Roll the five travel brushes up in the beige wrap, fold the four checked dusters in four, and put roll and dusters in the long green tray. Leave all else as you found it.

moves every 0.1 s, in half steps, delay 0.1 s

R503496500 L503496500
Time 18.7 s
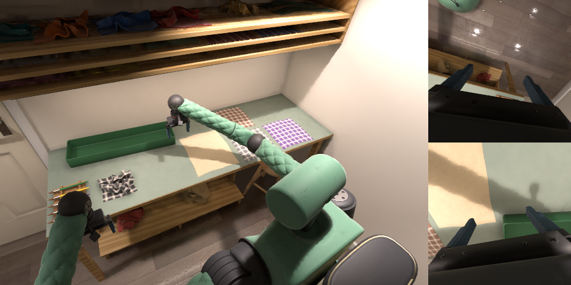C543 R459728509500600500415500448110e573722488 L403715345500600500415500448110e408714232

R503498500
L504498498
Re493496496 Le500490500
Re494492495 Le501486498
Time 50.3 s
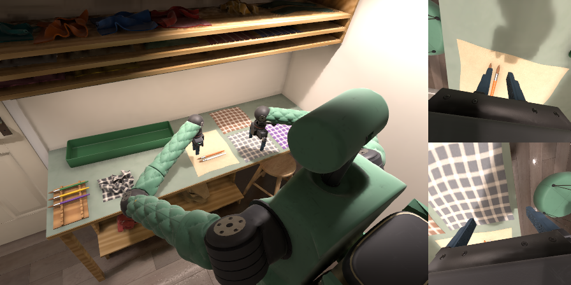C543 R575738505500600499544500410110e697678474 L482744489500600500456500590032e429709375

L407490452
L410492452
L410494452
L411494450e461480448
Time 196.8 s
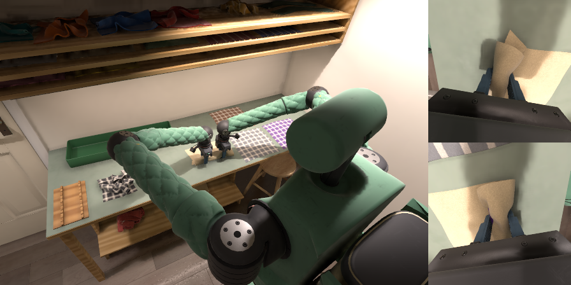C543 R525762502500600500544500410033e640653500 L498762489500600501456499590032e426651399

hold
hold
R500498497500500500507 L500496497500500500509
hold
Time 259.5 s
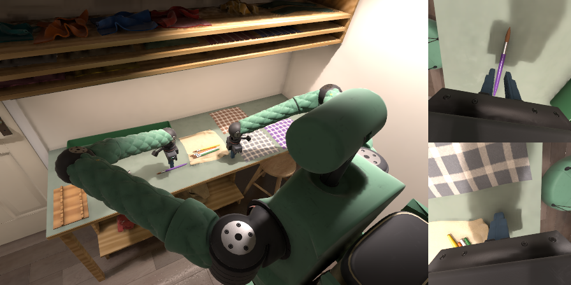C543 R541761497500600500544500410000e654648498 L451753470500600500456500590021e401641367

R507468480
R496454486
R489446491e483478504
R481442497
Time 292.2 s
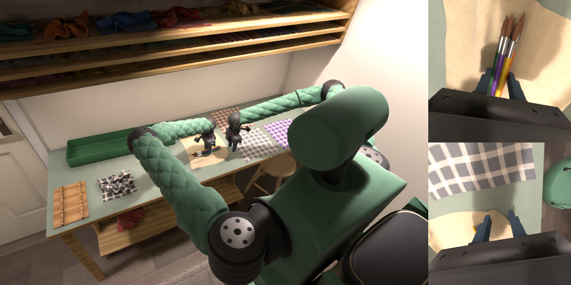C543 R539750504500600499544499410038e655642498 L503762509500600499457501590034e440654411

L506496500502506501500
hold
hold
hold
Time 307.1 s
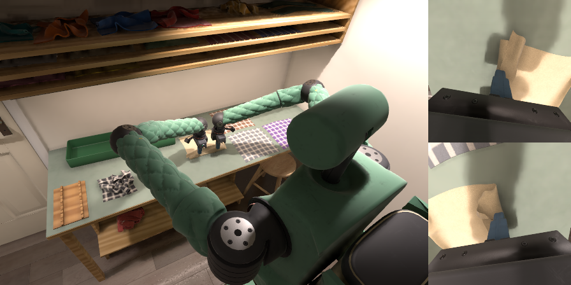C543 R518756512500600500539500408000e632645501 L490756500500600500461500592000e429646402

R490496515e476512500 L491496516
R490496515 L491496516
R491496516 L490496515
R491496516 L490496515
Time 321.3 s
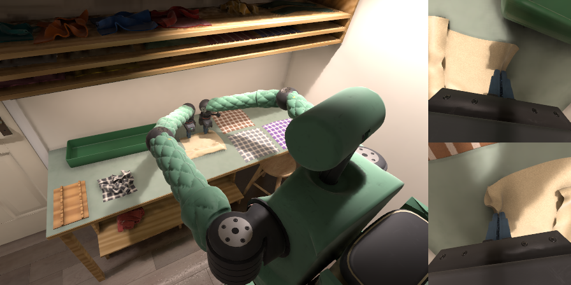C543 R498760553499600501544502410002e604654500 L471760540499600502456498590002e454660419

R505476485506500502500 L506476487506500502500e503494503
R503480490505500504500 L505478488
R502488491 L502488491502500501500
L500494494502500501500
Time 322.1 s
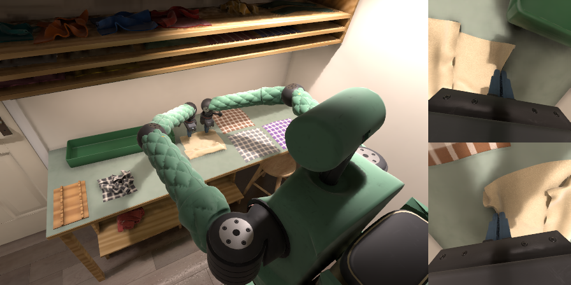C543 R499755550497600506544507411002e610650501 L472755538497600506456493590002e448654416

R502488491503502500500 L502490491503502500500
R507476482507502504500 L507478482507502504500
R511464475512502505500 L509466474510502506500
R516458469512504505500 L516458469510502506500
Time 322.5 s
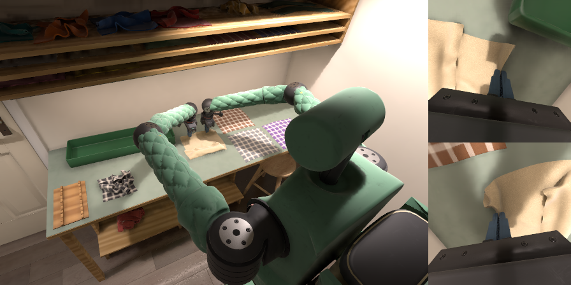C543 R500753548495599509543510410002e612648501 L473753535495599510457489590002e445652415

R516460466509504505500 L517458465509504505500
R516464466509502505500e520484501 L517462465510504503500e480476486
R516468463509502505500e517482502 L516470466510502503500e487478491
R517470462509502505500 L516472463509500505500
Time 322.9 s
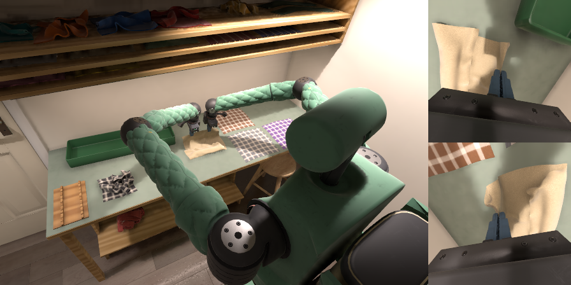C543 R504744541491598517540519411002e621641502 L477745528492598518460480589002e437642409

R518474463509500505500 L517474462509500505500
R520476462510500503500 L518476460509500505500
R518478457510500503500 L518478460509500505500
R519482456509500505500 L518482460509500505500e491488489
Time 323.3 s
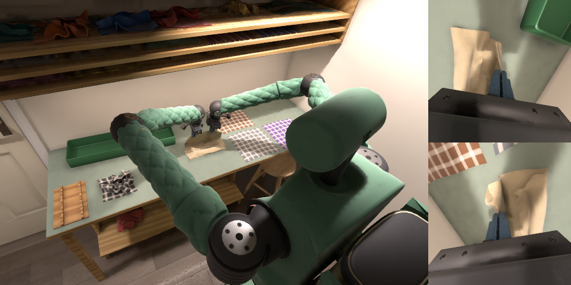C543 R508739533488596525539528412002e629636502 L481740520488596525461472588002e431635405

R519486456509500505500e514494499 L518486457509500505500e491488489
R520490459507500504500 L520490459507500504500e494498495
R519494456507500504500 L520496459507500504500e494502495
R521504457507500504500 L518502460507500504500e495506496
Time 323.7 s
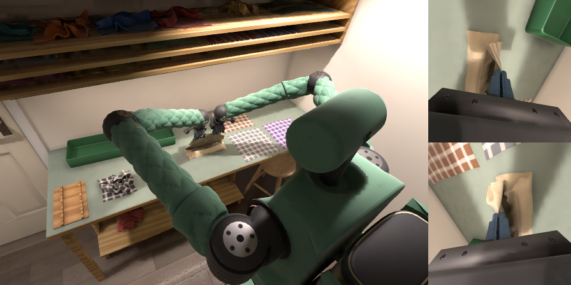C543 R512737523484594531538535414002e636633501 L485737511484594531462465586002e428629401

R521506457507500504500 L518506460507500504500e495506496
R521508457509500502500 L520508459509500505500e494508495
R519510456510500503500 L521510457509500505500e495512496
R519512456509500505500 L518512460507500504500e495514496
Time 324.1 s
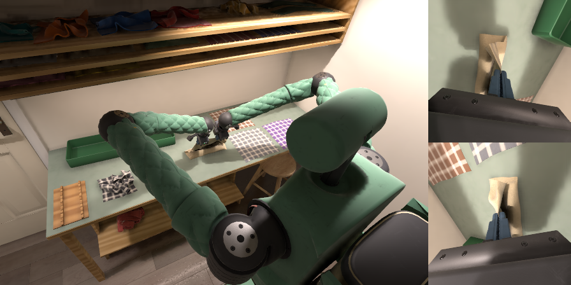C543 R517739514482591537537541417002e640634501 L489739503481591538463458583002e426628399

R520514459507500504500 L517514462507500504500e499518502
R518518460507500504500 L518518460507500504500
R518524457507500504500 L518526460507500504500
R520530459506500502500 L517530462506500502500
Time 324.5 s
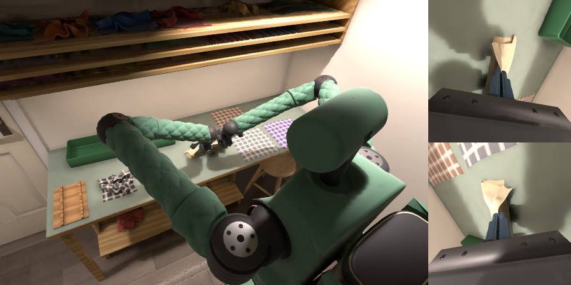C543 R521743505479588543535548419002e644638500 L493744495479588543465452580002e424630397

R517526465506500502500 L516528466506500502500
R515526468506500502500 L513524469507500504500
R510516477506500502500 L508516478
L503506490
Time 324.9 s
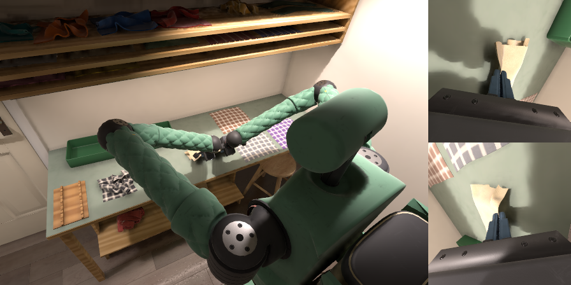C543 R524750498477585547534552422002e645644500 L496750488477585547466448578002e423636397

R501498496 L501500496502500501500
hold
hold
hold
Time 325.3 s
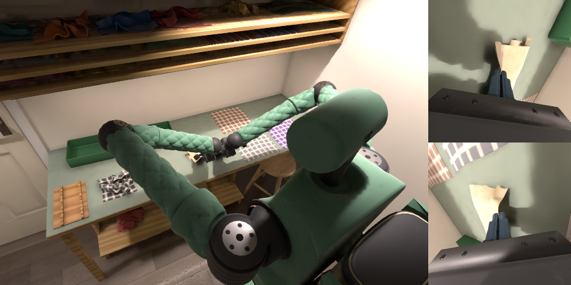C543 R525750498477585547534553422002e646645500 L497751487476585548466447578002e423637397

hold
R498498499
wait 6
R502500494 L500500494
R505504488 L502504491e505508507
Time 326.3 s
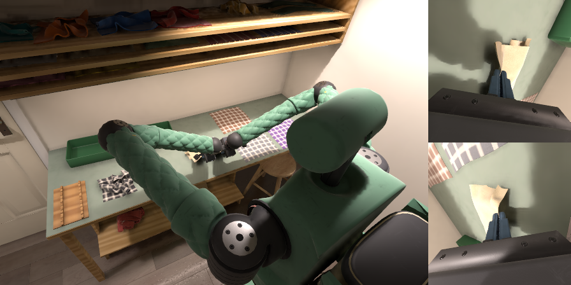C543 R525750498477585547534553422002e646645500 L497751487476585548466447578002e423637397

R505506485 L503506487e505508504
R504506483 L505506485e503512505
R508510481 L506510484e503516503
R506504484 L505504488
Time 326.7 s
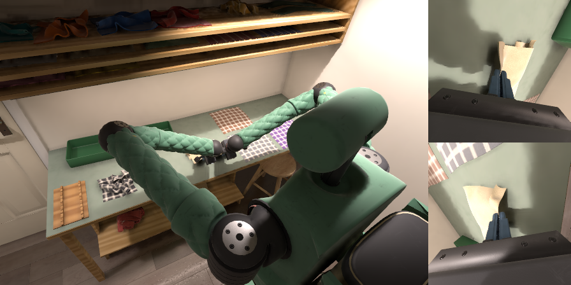C543 R526752495477585547534553422002e646647500 L497753485476585547466447578002e423638397

R508512481 L506512484
R506508481 L505506485
R506508481 L505508485
R506506484 L505508485
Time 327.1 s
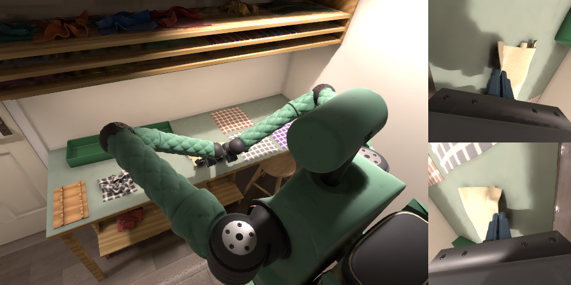C543 R527755491477585547534553422002e646649500 L499755482476585548466447578002e423639397

R506506487 L503506487
R503506490 L503504490
R501502493
hold
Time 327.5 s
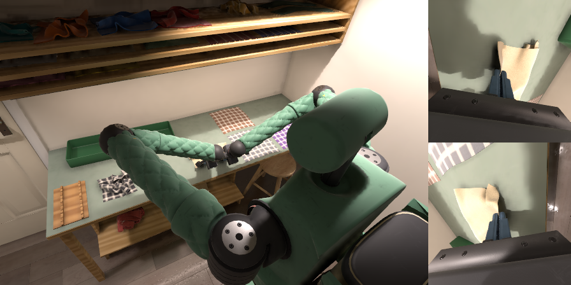C543 R528757489477585547534553422002e646651500 L499757480476585548466447578002e423641397

hold
hold
L500498497
hold
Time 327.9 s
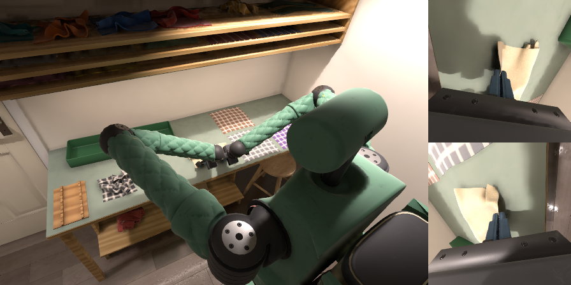C543 R528757489477585547534553422002e646651500 L499757480476585548466447578002e423641397

hold
hold
hold
hold
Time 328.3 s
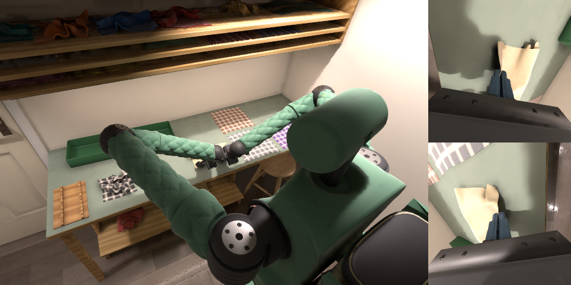C543 R528757489477585547534553422002e646651500 L499757480476585548466447578002e423641397

hold
hold
R500504497491500495500e489490504 L500504494490500494500
R500512500479500490500 L500512494478500489500
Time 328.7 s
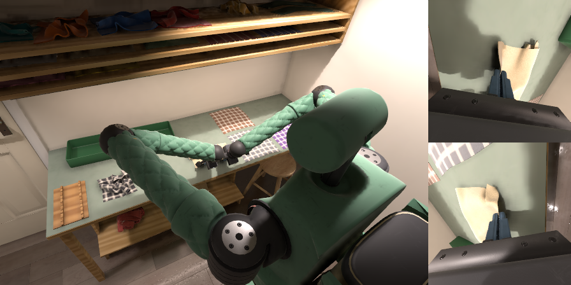C543 R528757489477586546534552422002e646651500 L499757480477585547466448578002e423641397

R497514500475500486500 L501514496476500488500
R498512499476500488500 L502514494478500489500
R500506497485500493500 L501506496485500493500e509500511
R500500497
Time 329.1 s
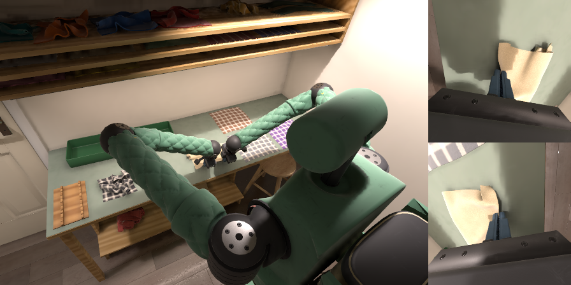C543 R528760490485594531538535414002e643648500 L500761480484594531462465586002e424640397

hold
L498496496
hold
hold
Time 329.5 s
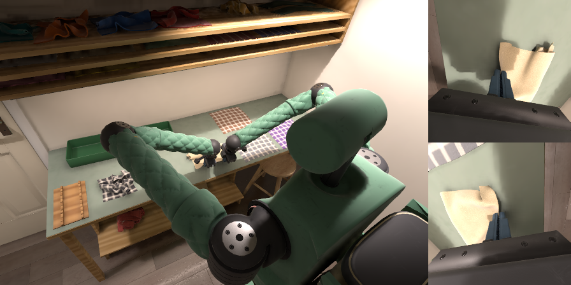C543 R528760490485594530538534414002e643648500 L500760479485594531462466586002e424639398

hold
R500498497 L500500497
hold
hold
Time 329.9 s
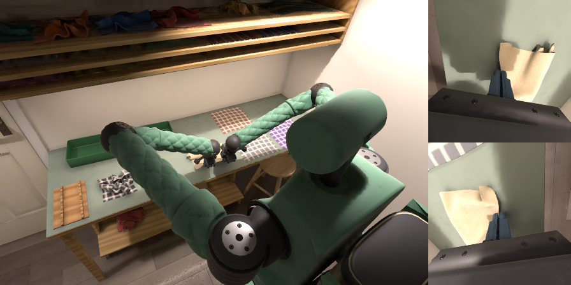C543 R528761490485594530538534414002e643648500 L500761479485594530462466586002e424639398

hold
R501498496493500496506 L498496496493500496506
R501498496485500493510e485490503 L500498494485500493510
R500498494484498491500 L501498496482500490500
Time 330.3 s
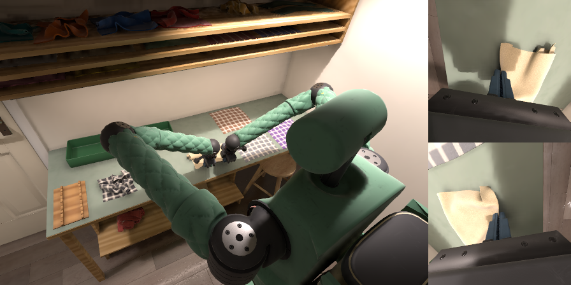C543 R528761489486595528538531413002e643648500 L500761479486595528461468587002e424639398

R501498493482500490503 L504498493482500490509
R503498490482500490500 L503498490484500491500
R506496487484500491500 L506498484484500491500
R512496476482500493500 L511498475482500490500
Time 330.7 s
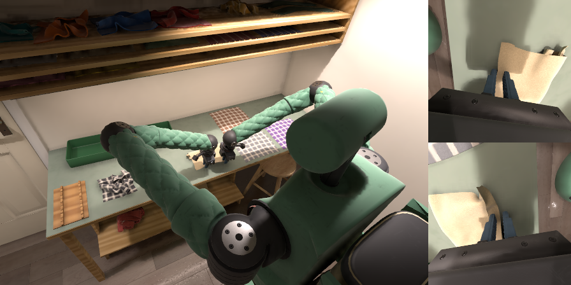C543 R529761488494599514540515410015e641645501 L500761478493599514460485590015e424639398

R515496468482500493504 L515496470484500491505
R512494471485500493500 L515492470485500493500
R508488478488500492505e489500501 L510488477488500495504e502508504
R507474485e492490501 L506476484493500496500e500492503
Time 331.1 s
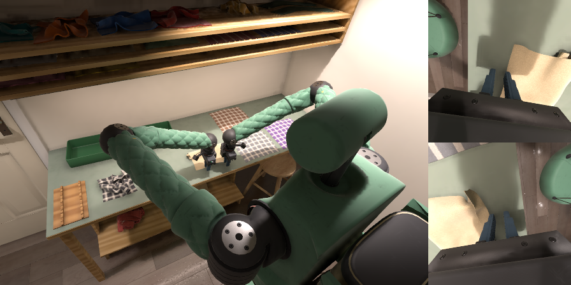C543 R531760482499600501541502409024e642645501 L503760472499600502459498591024e423641397

R505462491e497484500 L503464490
R502472494 L502472494
hold
hold
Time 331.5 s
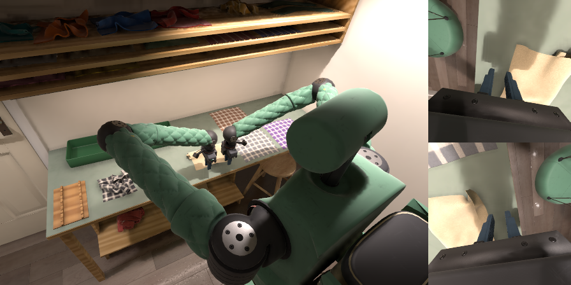C543 R532755481500600500541500409024e643641501 L504755471500600500459500591024e423637396

hold
R500498497
hold
hold
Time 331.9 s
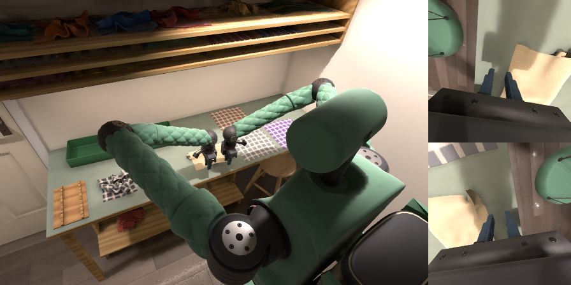C543 R532755481500600500541500409024e642642501 L504755471500600500459500591024e423637396

L500494497
hold
hold
hold
R487488521500500500508 L490488521500500500509
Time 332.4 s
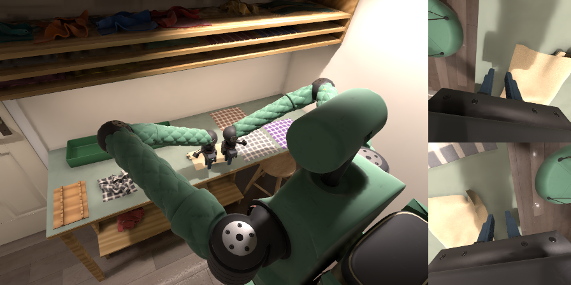C543 R532755481500600500541500409024e643642501 L504755471500600500459500591024e423637396

R477478546500502500517 L479478543500502500517
R471472562 L473474556
R468474565500502500508e472496502 L471476559500502500508e518508518
R468482565e466498505 L469482561e519510521
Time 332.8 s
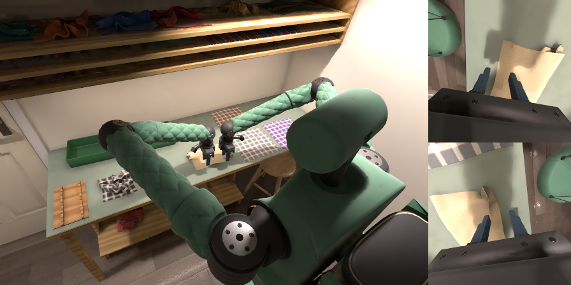C543 R528752490500600500540500408041e641640501 L500752479500600499460501592041e424637397

R471492562500500500507e465506504 L471490559503500500508e520520523
R472498560e463512503 L473498559e523528525
R473504559503500500508e462518502 L475504557502500501507e526530528
R476502553e463520503 L477504551e527530523
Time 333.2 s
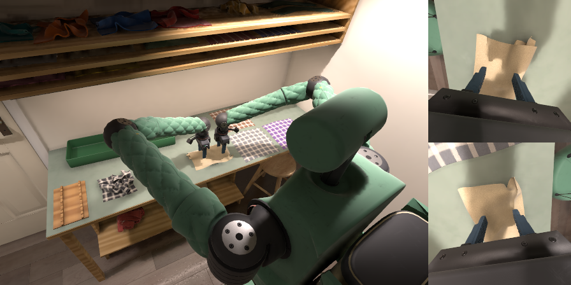C543 R522750505500600499540499408056e636639501 L494750493500600500460500592057e427638401

R479502543e467520501 L480504541e526532525
R489500522e476514500 L490500521e517520514
hold
hold
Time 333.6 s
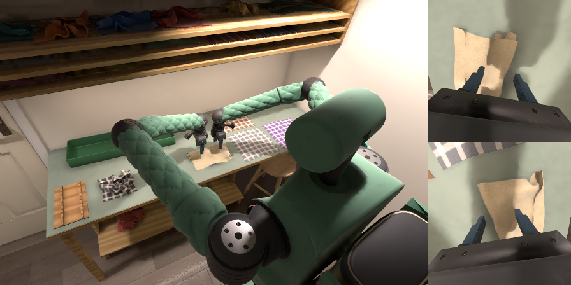C543 R518752514500600500540499408064e632641502 L490752503500600500461500592064e431641404

L498496496500500500500
hold
R500498494500500500475 L498498493500500500476
R503502471 L487502466
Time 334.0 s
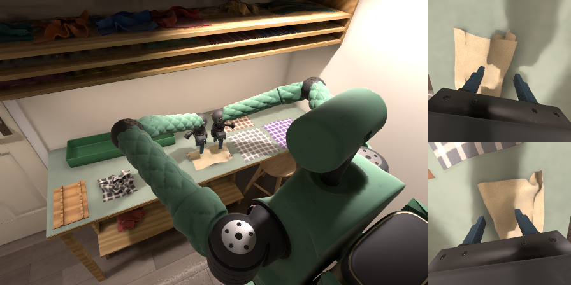C543 R518751514500600500539500408064e632641502 L490751502500600500460500592064e431640404

R509506450500500500460 L477506438500500500460
R512508439500500500460 L479508429500500500475
R515510442500500500469e497512500 L488512434500500500484e477508475
R516518456e494512500 L502520452e492516491
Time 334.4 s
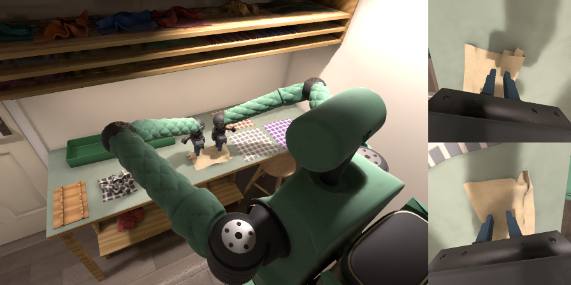C543 R519753505500600500540500408021e633642501 L486753492500600500461500592018e423640397

R515524468500500500494 L511524465500500500495e500524500
R512526476 L511526475e503524503
R507522482 L506522484
R503518487 L505518488
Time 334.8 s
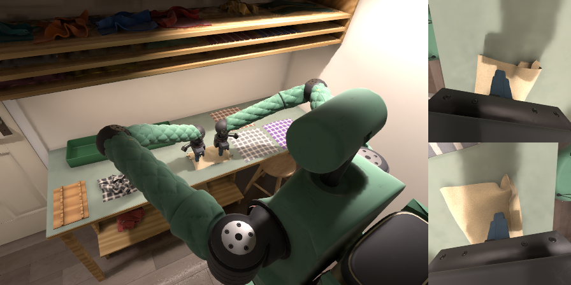C543 R523758498500600500540500408000e634643501 L488758484500600500461500592000e421641395

R503514490 L503514490
R502504491 L503506490
R505498488 L505500488
R506496487 L506496487
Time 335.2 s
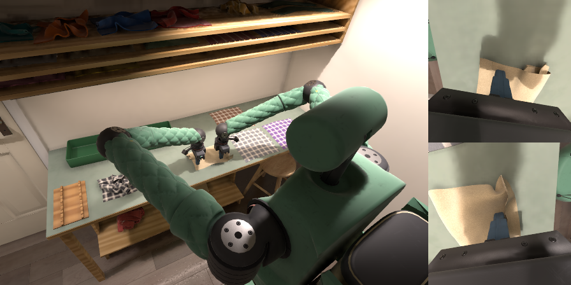C543 R523762496500600500540500408000e634645501 L488762482500600500460500592000e421643395

R506496487 L505494485
R506492484 L505492485
R506490484 L505492485
R506492484 L507492485
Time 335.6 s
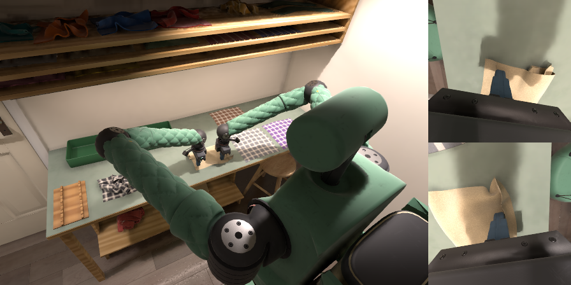C543 R525762493500600500540500408000e635645501 L490761479500600500460500592000e420642394

R506494484 L509494484
R508494481 L508496481e502506501
R510496479 L510496477e502502504
R510498477e494506500 L511496475
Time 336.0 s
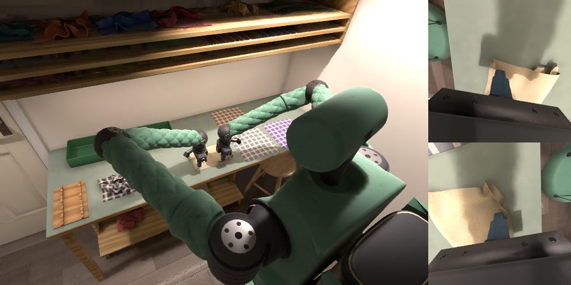C543 R526761490500600500540500408000e637645501 L491761476500600500460500592000e420641393

R512498474 L511496475
R511494475 L511494475
R513502472 L511502472
R512498474 L512500474
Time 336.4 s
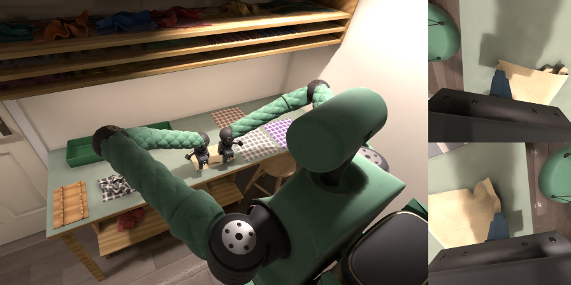C543 R529761485500600500540500408000e638644501 L494760471500600500461500592000e419639392

R512496474500500500514 L512498474500500500514
R507490482500500500508 L506490484500500500508
R500482497500500500514 L500482497500500500514
R493468508 L495468509
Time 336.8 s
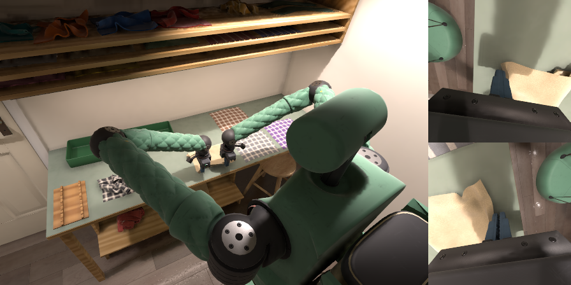C543 R531760481500600500539500408014e640645501 L496760467500600500460500592001e418639391

R491460513 L493460515
R495472509e489490501 L494472510
R499490502e486498501 L497490500
R498496499 L500496497
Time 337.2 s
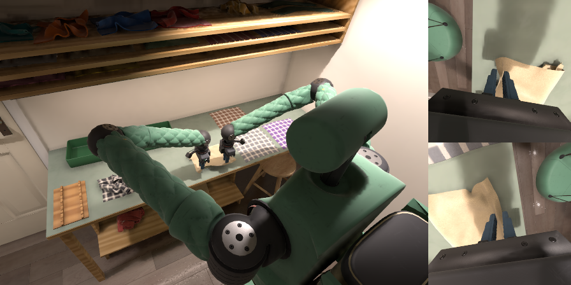C543 R530754483500600500540500408014e641641501 L495754469500600500460500592014e417636390

hold
hold
hold
R493488520500500500514 L499490523500500500514
R484480544500500500528 L497480550500500500528e523508528
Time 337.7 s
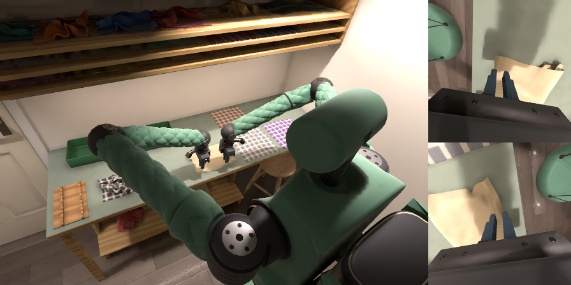C543 R529754483500600500539500408014e641641501 L495754469500600500460500592014e417636390

R479478558 L496478563e528506532
R476482561500500500522 L494482566500500500509e531512534
R475488563 L494488566e533522536
R475492560501500498508 L489492565501500498508e531520532
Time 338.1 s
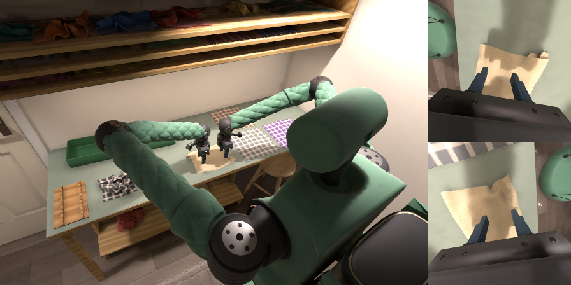C543 R526751495500600499539499408051e639640501 L494751482500600499461501592051e422636396

R479502556 L489502559
R479506556502500501507 L489506556502500501508
R480504551e466512503 L491504553
R485506539e466516503 L493506542e532530527
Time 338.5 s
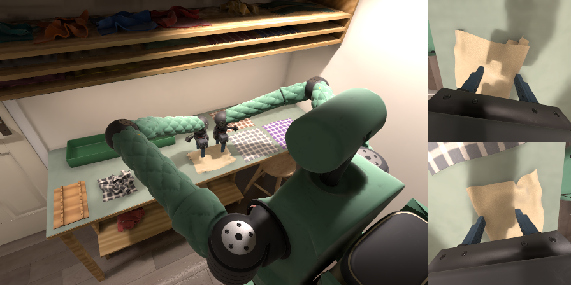C543 R520751509500600499539499408066e635641501 L492751497500600499461501592067e428639402

R490500521e476516500 L496502523e521518518
R499496504
hold
hold
